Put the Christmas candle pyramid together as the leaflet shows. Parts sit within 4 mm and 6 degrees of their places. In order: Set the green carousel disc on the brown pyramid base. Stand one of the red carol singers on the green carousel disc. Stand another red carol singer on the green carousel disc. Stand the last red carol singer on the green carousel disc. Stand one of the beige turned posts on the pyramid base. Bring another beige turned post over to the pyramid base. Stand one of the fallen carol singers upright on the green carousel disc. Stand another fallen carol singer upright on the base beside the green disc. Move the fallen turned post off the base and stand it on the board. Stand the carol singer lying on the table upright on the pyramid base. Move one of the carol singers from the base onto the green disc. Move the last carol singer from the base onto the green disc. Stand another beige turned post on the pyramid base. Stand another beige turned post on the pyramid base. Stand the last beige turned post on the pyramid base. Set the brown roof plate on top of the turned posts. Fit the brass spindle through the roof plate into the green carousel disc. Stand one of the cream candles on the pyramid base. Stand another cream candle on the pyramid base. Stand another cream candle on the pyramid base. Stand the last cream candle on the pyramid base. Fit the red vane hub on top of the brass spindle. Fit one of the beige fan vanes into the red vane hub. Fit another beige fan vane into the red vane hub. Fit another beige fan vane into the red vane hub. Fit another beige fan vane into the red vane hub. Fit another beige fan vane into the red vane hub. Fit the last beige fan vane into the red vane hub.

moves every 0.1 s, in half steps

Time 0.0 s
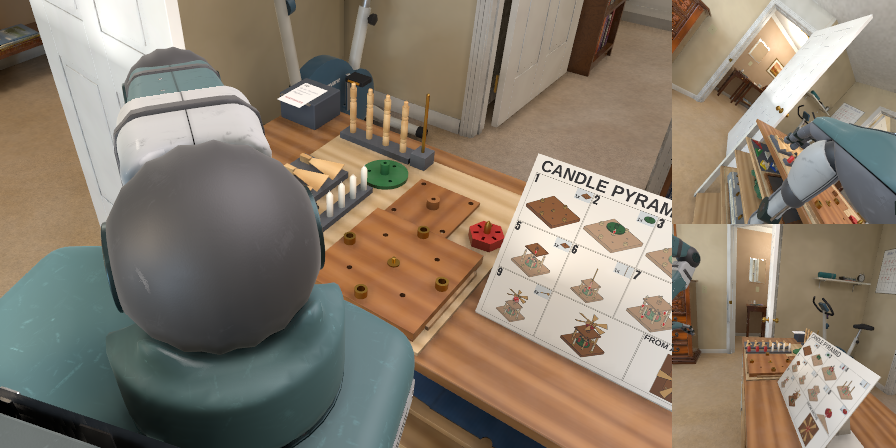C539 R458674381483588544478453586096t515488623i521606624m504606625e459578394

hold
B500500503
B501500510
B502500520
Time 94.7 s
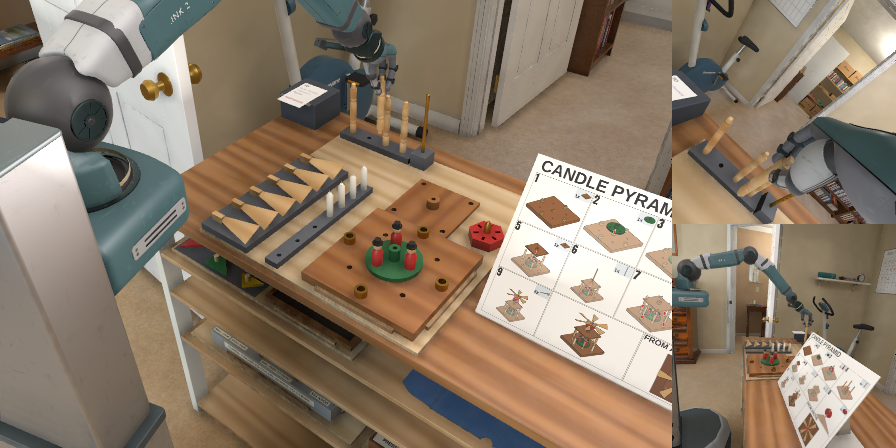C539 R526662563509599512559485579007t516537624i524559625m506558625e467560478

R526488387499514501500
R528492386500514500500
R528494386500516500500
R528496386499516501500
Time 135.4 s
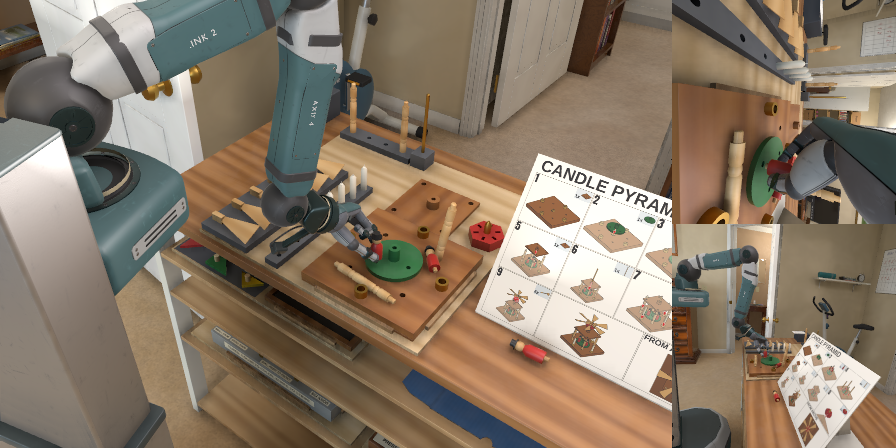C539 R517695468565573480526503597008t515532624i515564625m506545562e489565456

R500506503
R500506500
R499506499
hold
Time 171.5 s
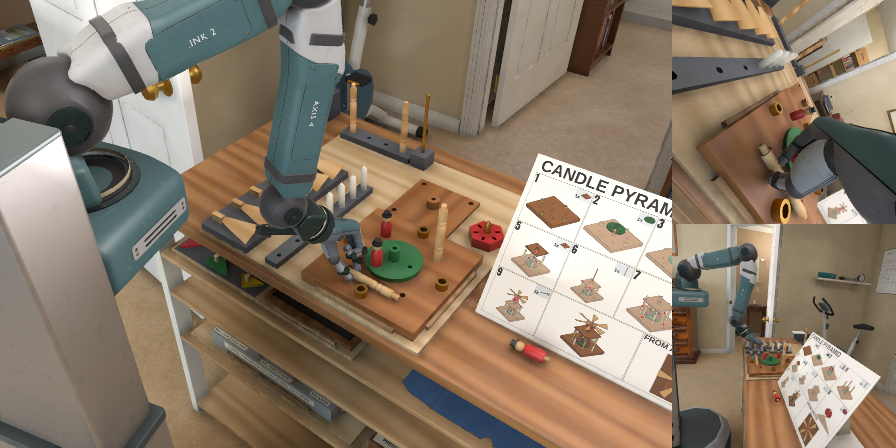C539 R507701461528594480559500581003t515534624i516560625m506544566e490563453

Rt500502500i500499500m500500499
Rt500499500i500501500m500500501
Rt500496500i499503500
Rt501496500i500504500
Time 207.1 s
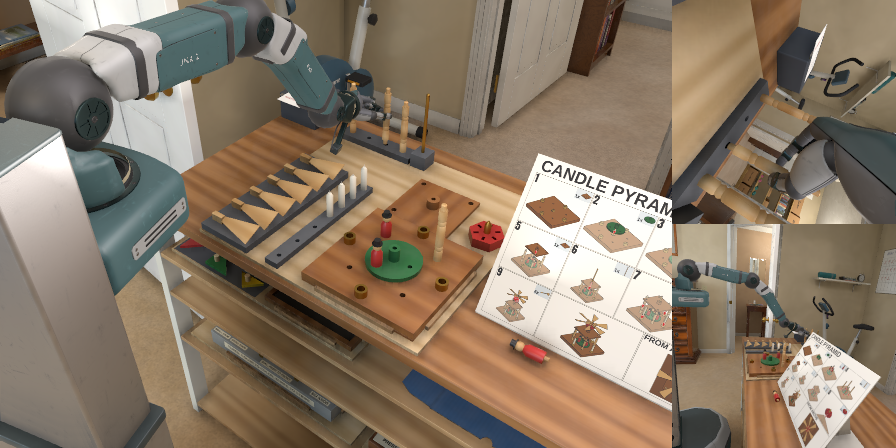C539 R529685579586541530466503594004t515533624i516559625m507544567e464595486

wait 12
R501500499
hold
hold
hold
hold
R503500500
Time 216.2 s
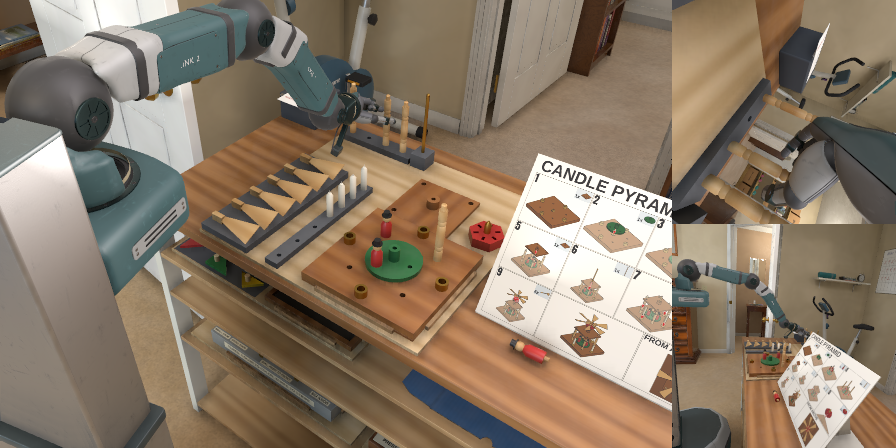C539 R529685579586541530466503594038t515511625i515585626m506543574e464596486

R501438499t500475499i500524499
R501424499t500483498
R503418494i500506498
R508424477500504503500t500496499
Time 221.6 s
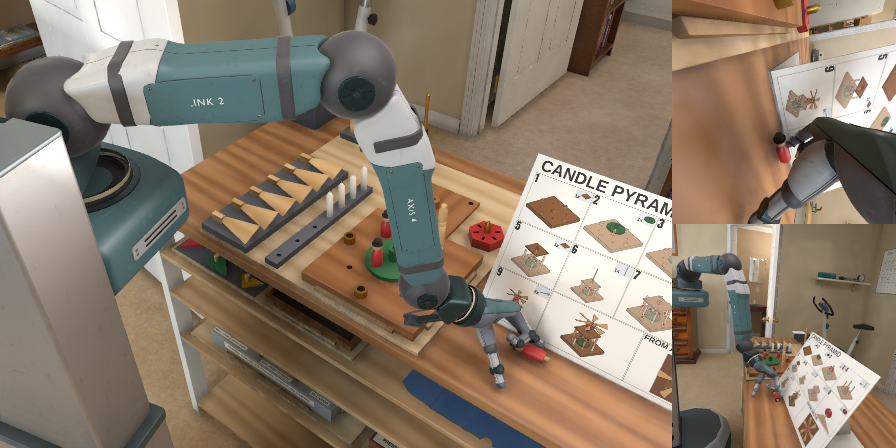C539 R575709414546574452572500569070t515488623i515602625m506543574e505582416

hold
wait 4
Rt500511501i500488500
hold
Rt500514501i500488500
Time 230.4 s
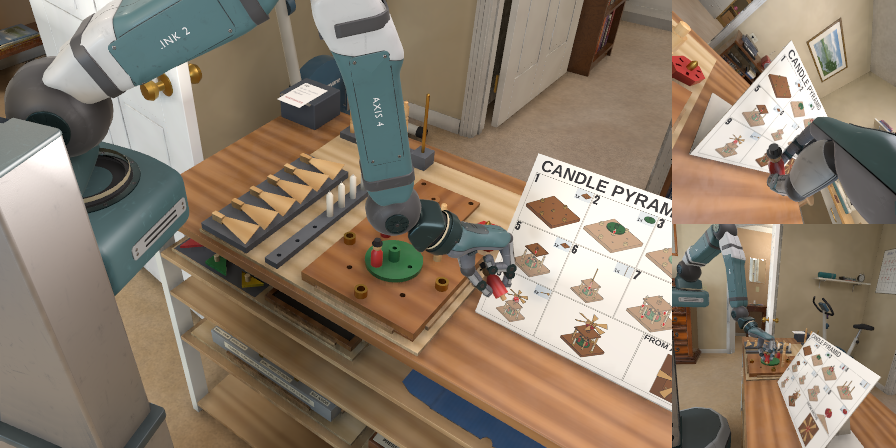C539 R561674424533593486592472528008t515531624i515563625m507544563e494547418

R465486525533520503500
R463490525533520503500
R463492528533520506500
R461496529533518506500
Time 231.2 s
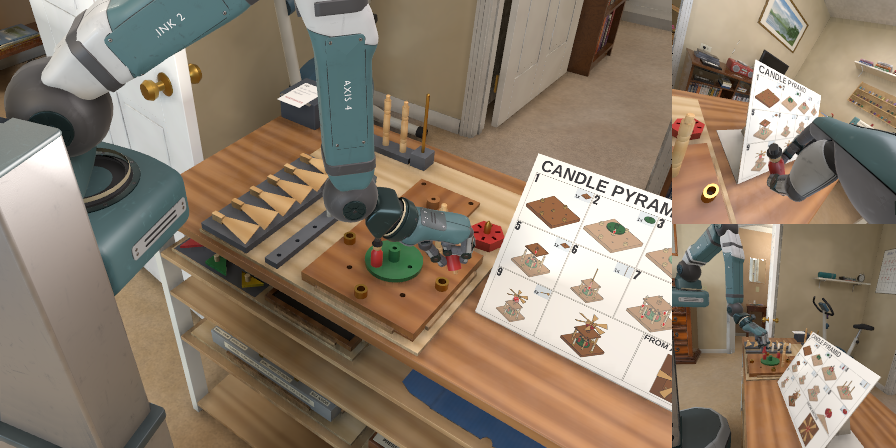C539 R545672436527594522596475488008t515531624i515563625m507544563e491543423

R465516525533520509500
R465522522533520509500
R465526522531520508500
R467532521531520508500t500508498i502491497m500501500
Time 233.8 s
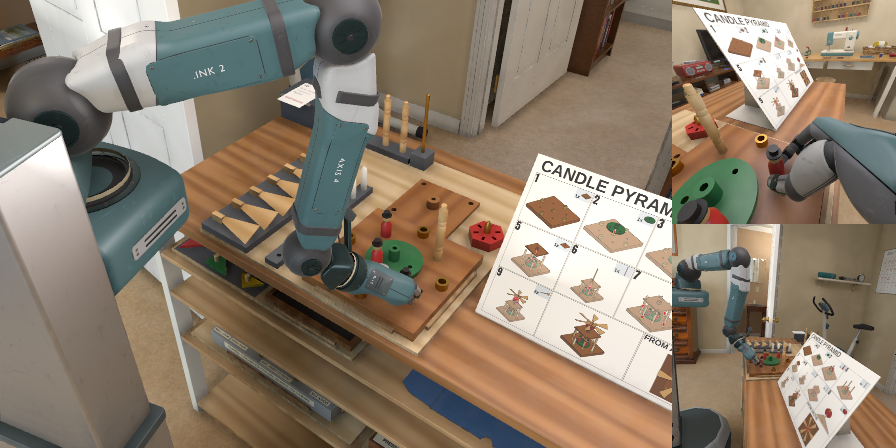C539 R529700447529574561584511447008t515531624i516563625m507545563e501573432

R500504500
hold
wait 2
Rt502508498
hold
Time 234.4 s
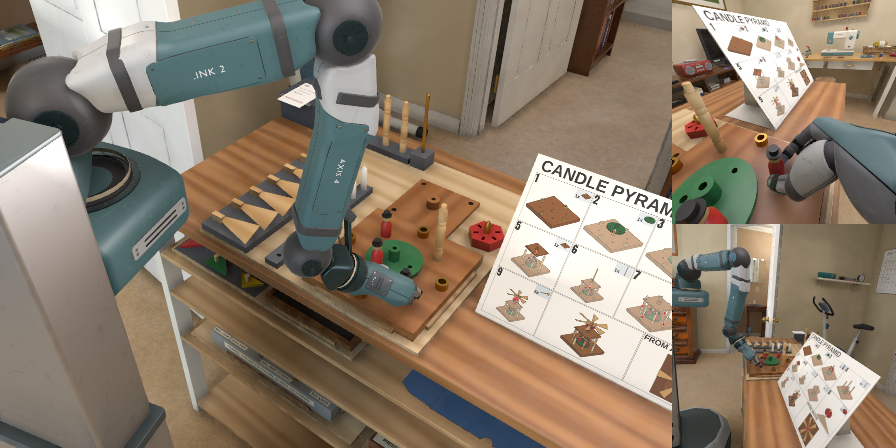C539 R529700448528574561584511447008t515531624i516563625m507545563e502573432

hold
R500502500
R500504500
R500504500
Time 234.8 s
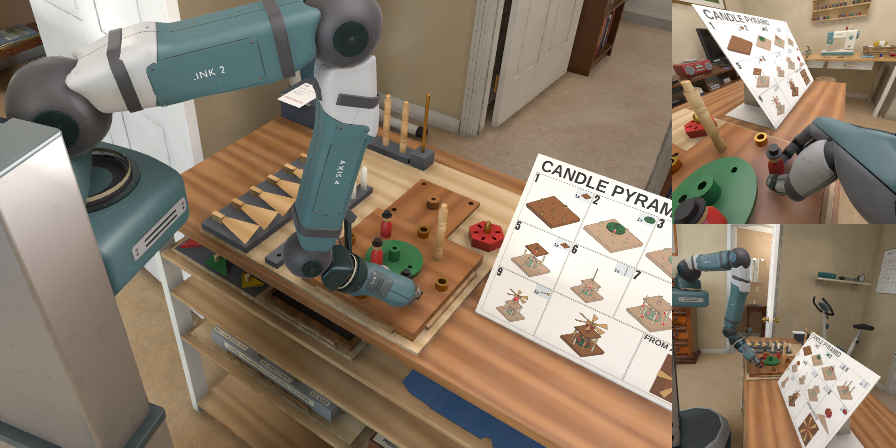C539 R529701448528574561584511447008t516530624i516563625m507545563e502574432

hold
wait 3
Rt500504499i500496499
Rt499500500i500500501
Rt500498500i500502500
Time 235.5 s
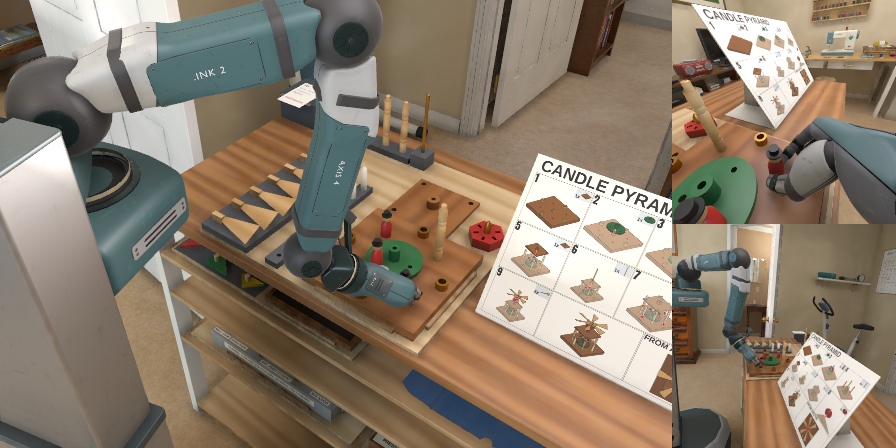C539 R529701448529574561584511447010t516530624i516563625m507545563e502574432

Rt500497500i500503500
hold
Ri500502500
Rt500498500i500502500m500499504
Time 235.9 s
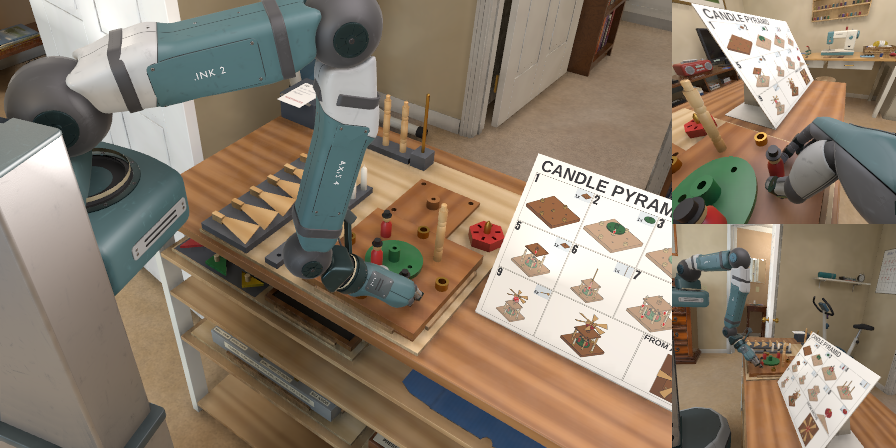C539 R529701448528574561584511447014t516527624i516566625m507545563e502574432

Rm500499506
Ri499502500m500500506
Rm499500506
Rt499499500m499499505
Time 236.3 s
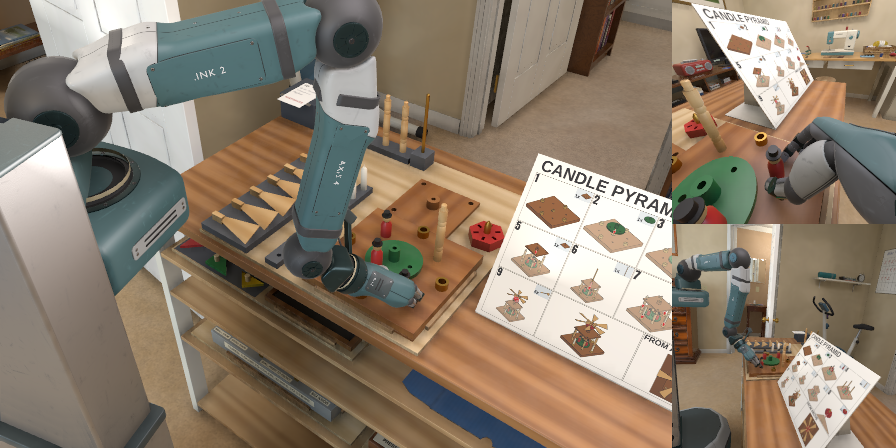C539 R529701448528574561584511447016t516526624i515569625m506544571e502574432

hold
Rm500500502
Rm500500502
hold
R497486494500502500500
R490460485500504500500
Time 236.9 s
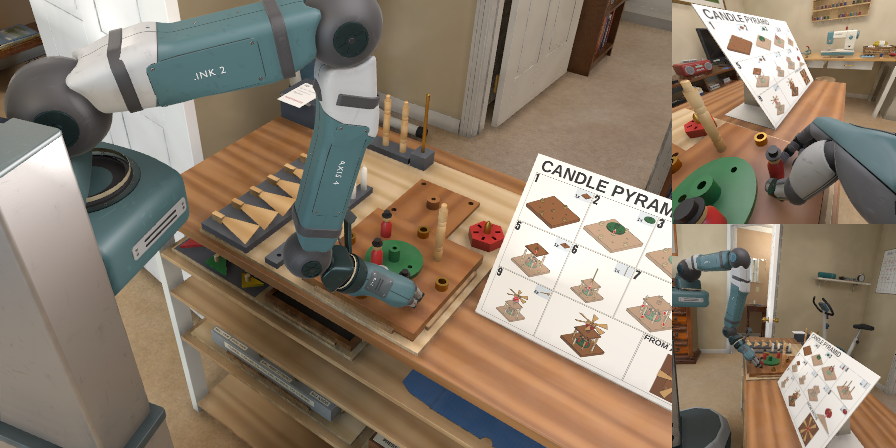C539 R529700447529574561584511447016t515525624i515569625m506543574e502573432

R484440476500506500500
R482434475500506500500
R487448482
R494474492500502500500
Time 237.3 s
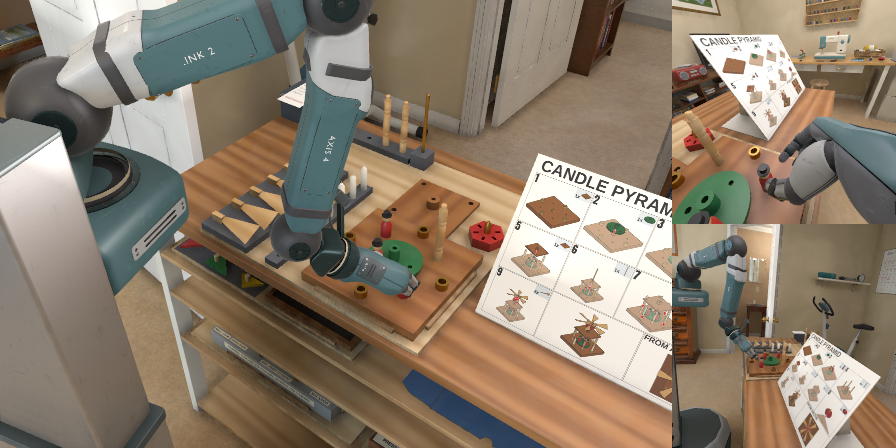C539 R526688442531574560582511444016t515525624i515569625m506543574e499561428

hold
hold
hold
Rt500496501i500505501m500500504
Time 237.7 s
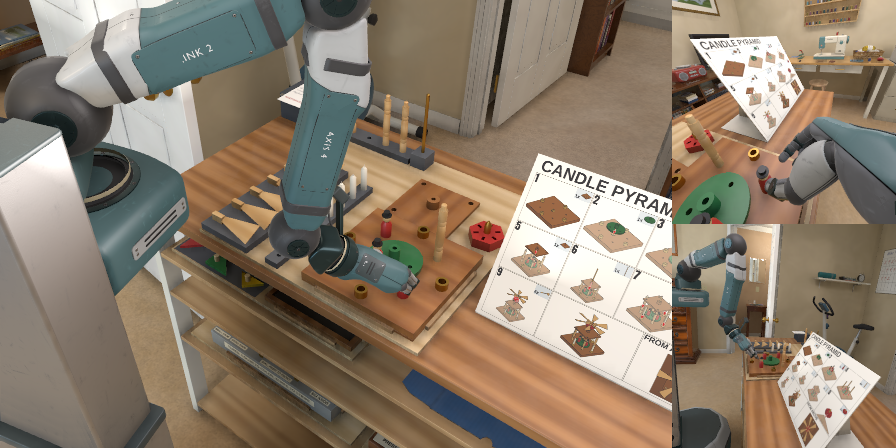C539 R525687442531574560582511444016t515525624i515569625m506543574e499560428

Rt500485502i500518502m499505522
Rt500473501i506529501m498527543
Rt501471499i505527499m499552545
Rt501477497i507519497m500552528
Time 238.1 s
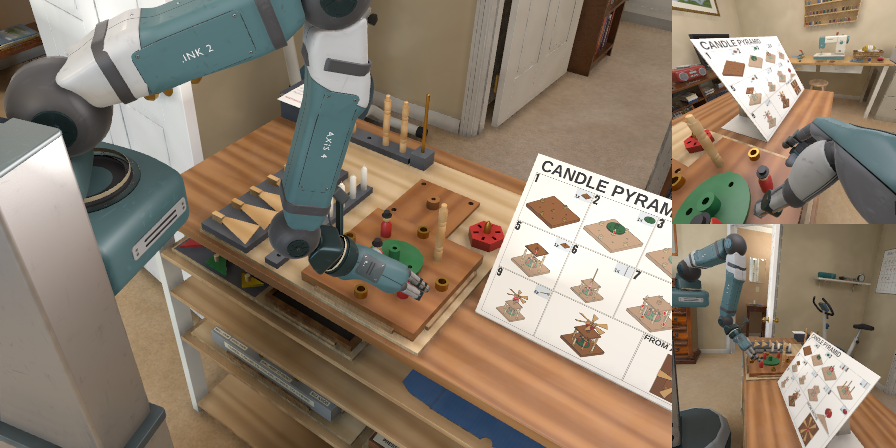C539 R525687442531574560582511444076t515497625i520599626m504578623e499560428

Rt500486497i505509497m502535509
Rm502519500
hold
hold
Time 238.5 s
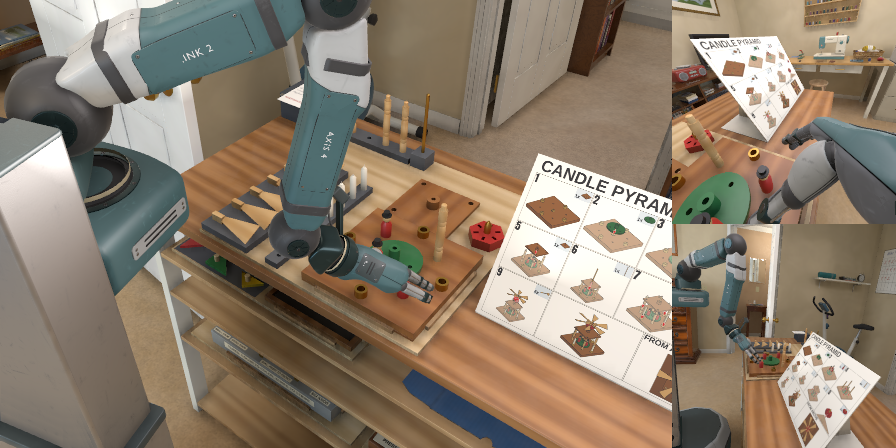C539 R525687442531574560582511444096t515487623i524602626m506605625e499561428

R500492508496494499500t500506502i500497500m500494500
R501484520490486499500t500512502i500491500m500488500
R501474534483478498500t500511501m500488500
R501468542480472498500t500512500m500488500
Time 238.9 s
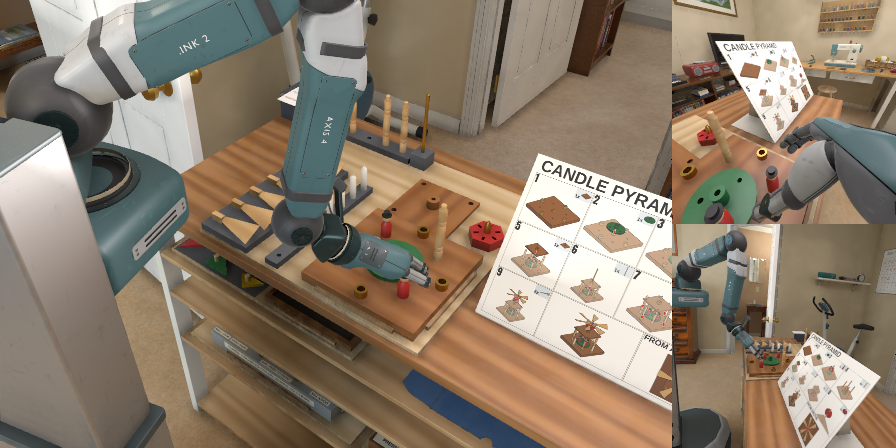C539 R525684447525578557588506453079t515499625i523592626m506594625e497557430

R503466547479468496500t500509500i500494499m500488500
R501468548479468496500t500511500i500491500m500488500
R500472550479468496500t500511500i500490500m500488500
R500474550479468496500t500510500i500490500m500488500
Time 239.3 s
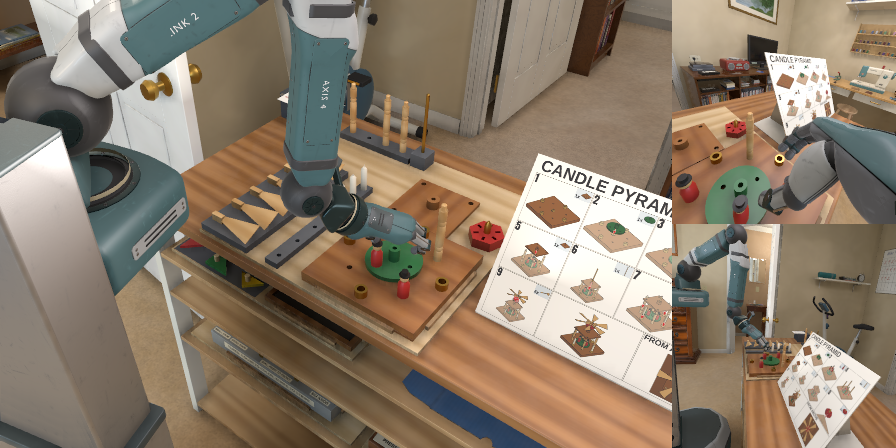C539 R525678456515586548596498474054t515511625i523583626m506579625e491548435

R500478552479468496500t500509500i500489500m500488500
R500480552479468496500t500509500i500488500m500495500
R500484555479468496500t500509500i500494500m500495500
R500486555479468496500t500503500i500494500
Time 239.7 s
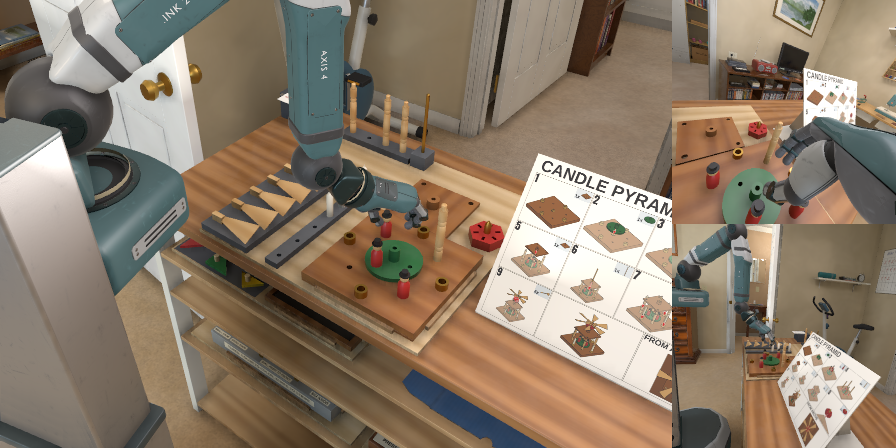C539 R525675466507593537600493498034t515522625i523571626m506570625e485542440

R500492555480468498500t500504500
R500494555481468496500t500502499i500497499
R499500554480468495500t500507499i500496499m500496499
R499504554480468495500t500502500i500499500m500499500
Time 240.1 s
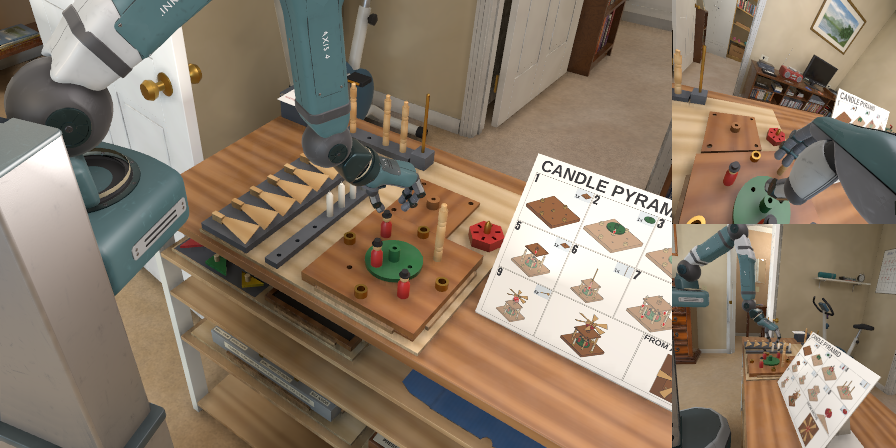C539 R525674476503597524597491522026t515526624i523567625m506567625e481540445

R497510552479468496500t500501500
R497516550479468496500i500501500m500502500
R499524548480468495500
R497532547480468495500
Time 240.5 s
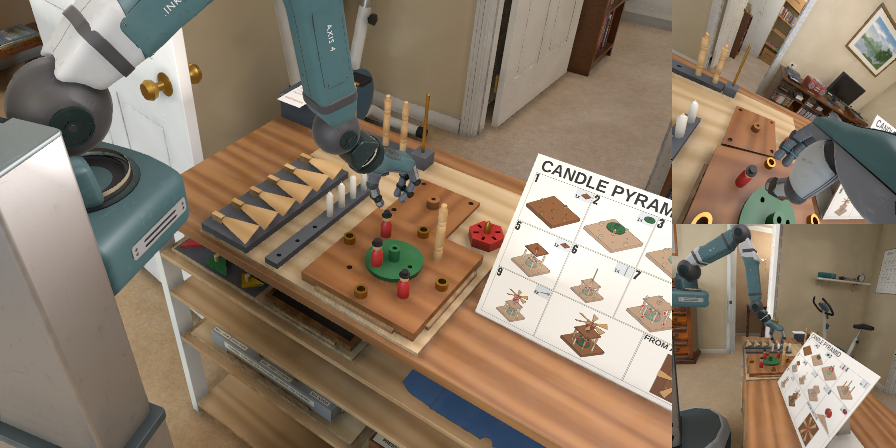C539 R525678486502599510589494545027t515526624i523567625m506568625e480542450

R497544541481472496500
R497552535486476498500
R498552520493486499500
R497546509
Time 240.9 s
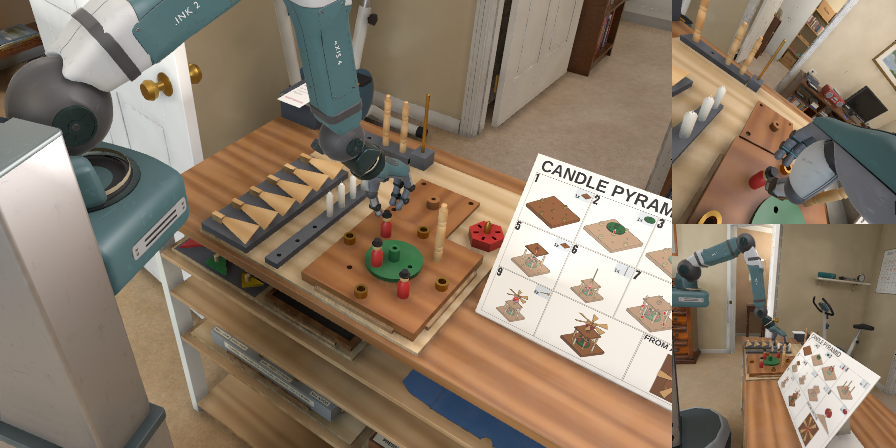C539 R525688491503600502582497557027t515526624i523567625m506568625e482551456

R499536501
R500526500
R500514500
R500506500
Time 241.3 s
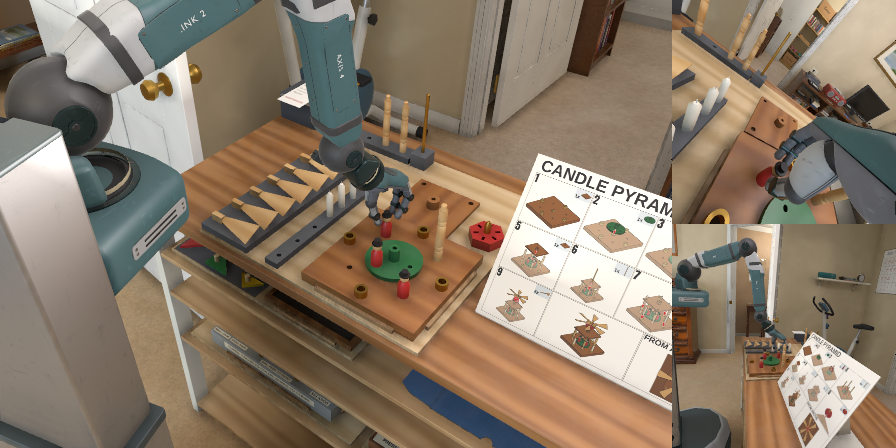C539 R525693491503600502582497557027t515526624i523567625m506568625e484556458

hold
R501502499500500500500
R501500499
hold
hold
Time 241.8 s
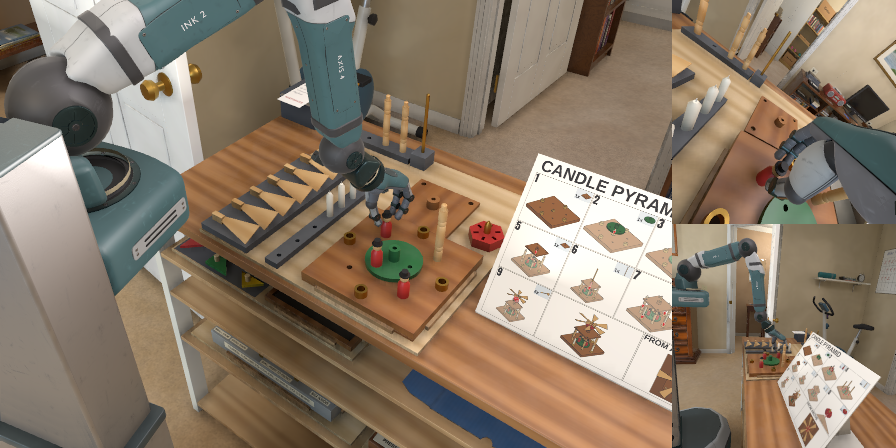C539 R525693491503600502582497557027t515526624i523567625m506568625e484556458

Rt500504500i500496500m500496500
R501502499
Rt500504500i500496500m500496500
Rt500504500i500496500m500495500
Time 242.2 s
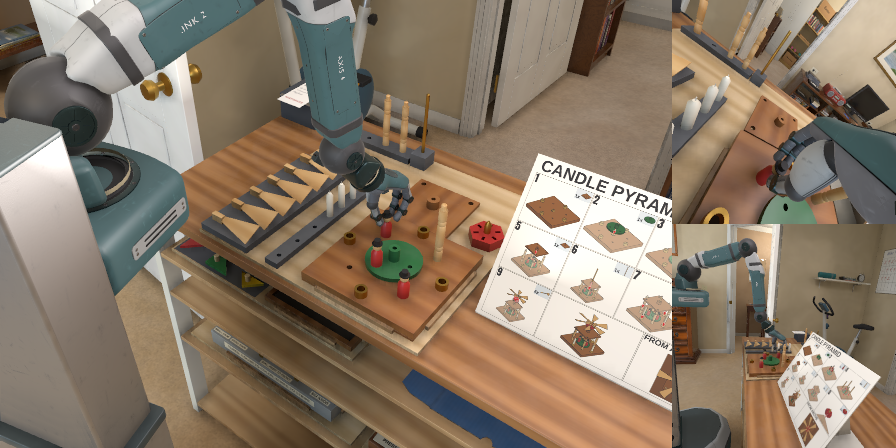C539 R525694491503600502582497557019t515530624i523563625m506564625e484556458

Ri500496500
Rt500503500i500496500m500495500
Rt500504500i500495500m500495500
Rt500504500i500495500m500495500
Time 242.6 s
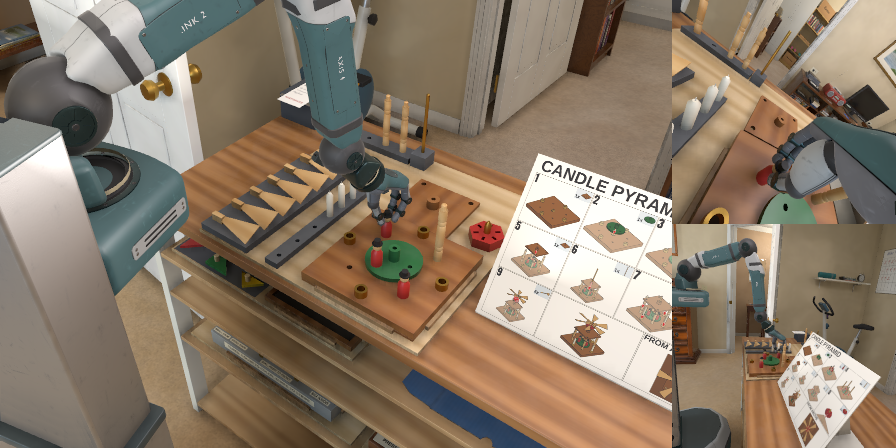C539 R525694491503600502582497557011t515533624i524559626m506558625e484556458

Rt500499500i501500500m500495500
Rt500503499i500499499m500499499
Rt501507498i499497499m500499499
Ri499497499
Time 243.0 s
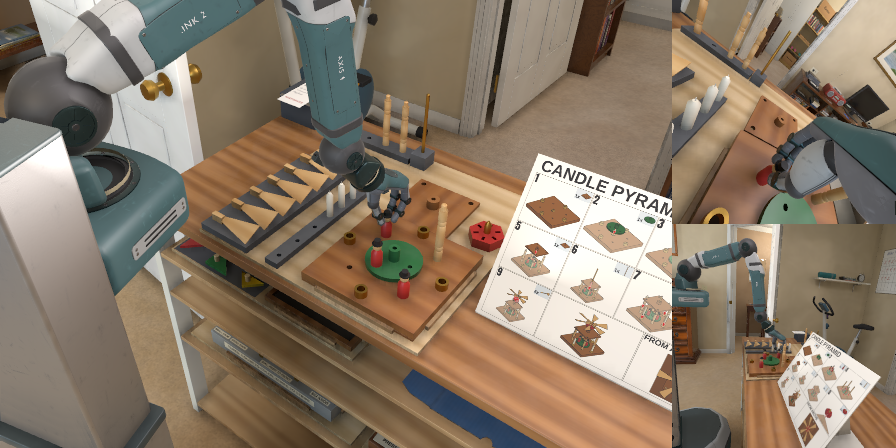C539 R525694491503600502582497557009t515533624i524558625m506557625e484556458

hold
Rt500505499m500498499
hold
Ri499496499
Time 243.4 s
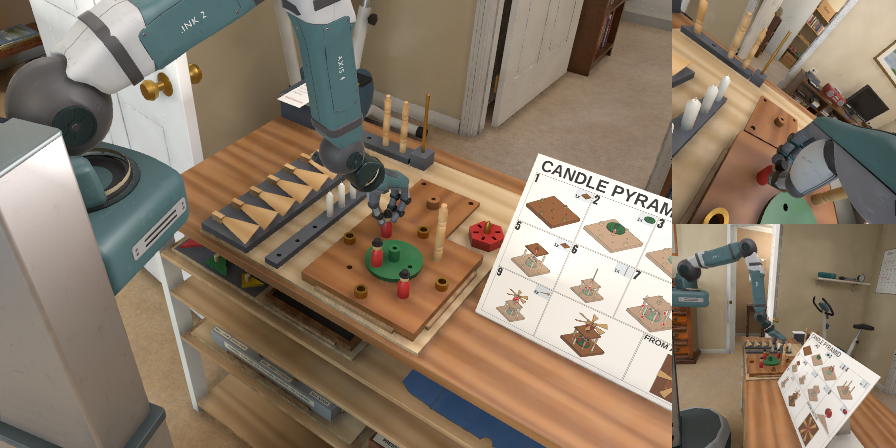C539 R525694491503600502582497557009t515534624i524558625m506557625e484556458

Rt500506498
hold
R500496500m500497499
R500476500
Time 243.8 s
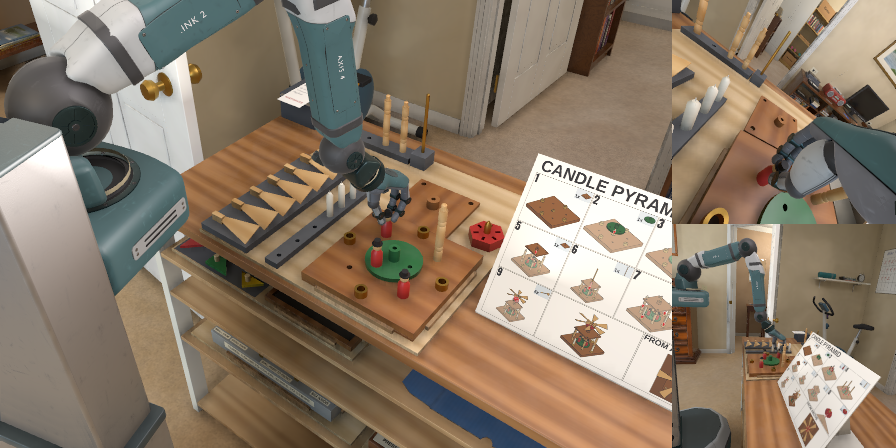C539 R525693491503600502582497557009t515534624i524558626m506557625e484556458

R500454497
R502440486500504500500
R508440471501508501500t501507499
R514458456501512501500
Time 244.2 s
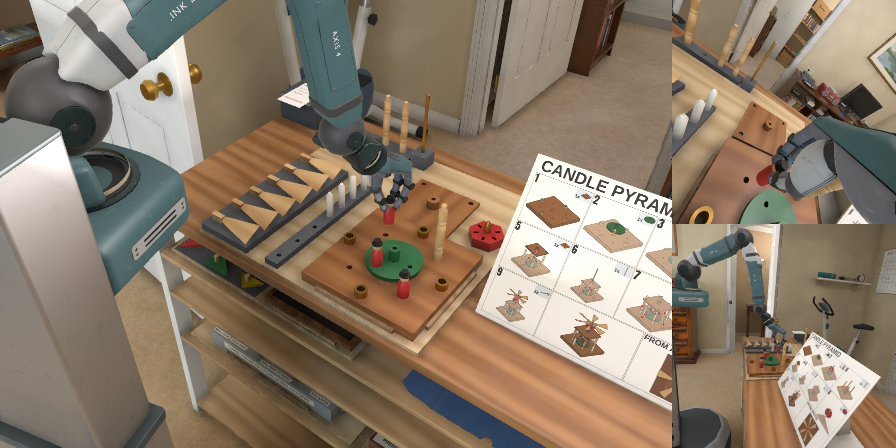C539 R526681487503600503584496554009t515534624i524558626m507557625e481547454

R518482446501514501500t501507498
R516512451501512501500
R510532466500508503500
R505536483499504501500t501507498
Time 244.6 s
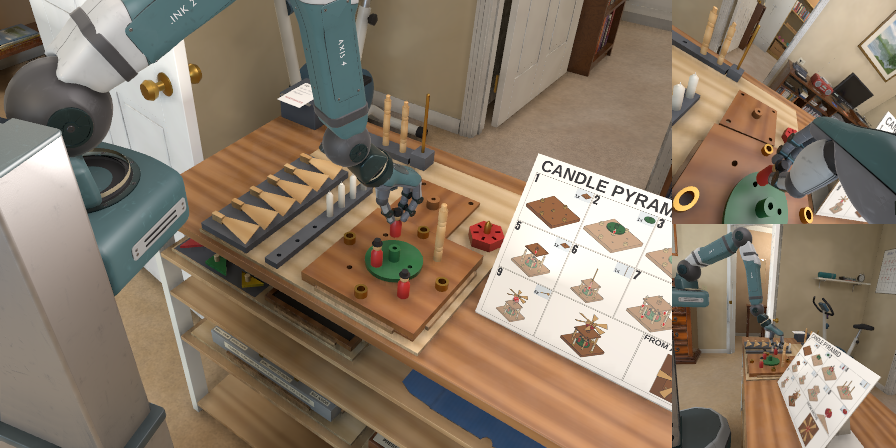C539 R528684479501600503588497547009t515534624i524558626m507557625e484547449

R503526494
R500514497
R500508500
hold
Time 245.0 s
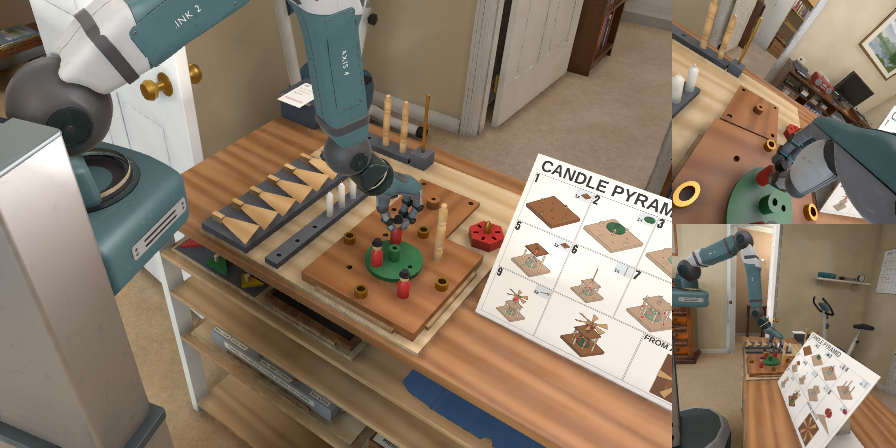C539 R528687478502600503588497547009t515534624i524558626m507557625e486550450

hold
hold
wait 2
R500502500
R501504501
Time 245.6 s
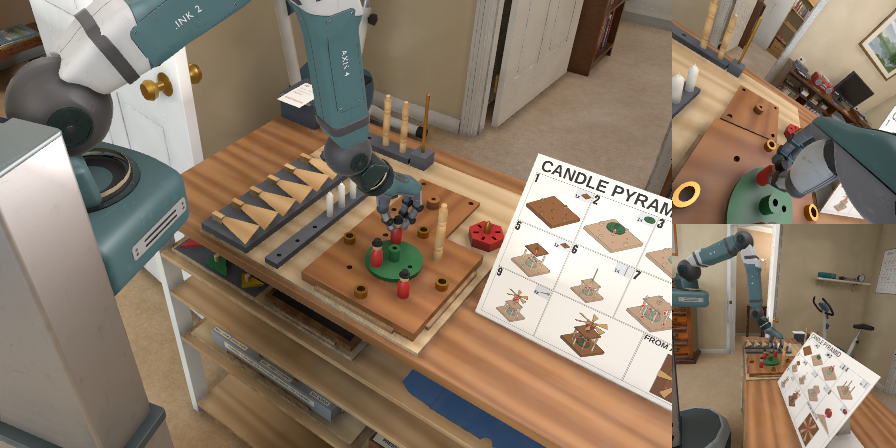C539 R528688478502600503588497547009t515534624i524558626m507557625e486550450

R501506501
R500506500
R499506499
R500504500
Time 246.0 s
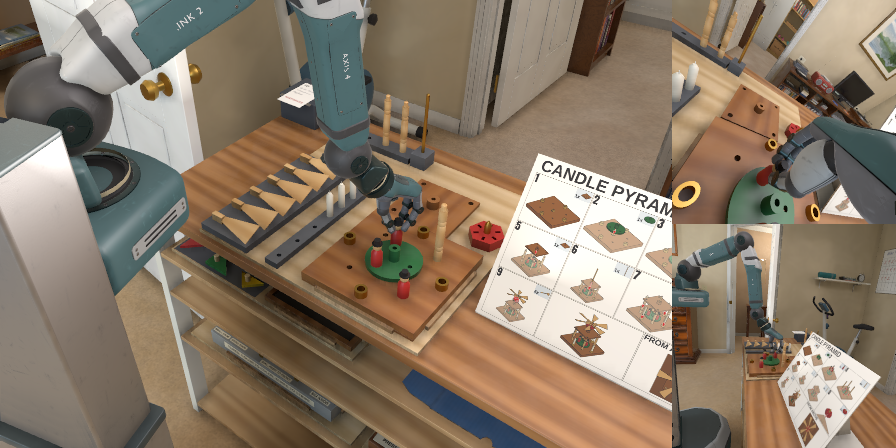C539 R529689479502600503588497547009t515534624i524558626m507557625e486551450

R500502500
hold
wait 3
R500502500
R500506500
